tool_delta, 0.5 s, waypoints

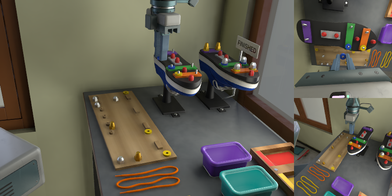R 47 259 803, 1 100 0, 44 0 -90, 18. Base. Camera 1229, 1 44 90, 100 -3 0

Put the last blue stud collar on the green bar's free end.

R579530478499500501482 B500500500
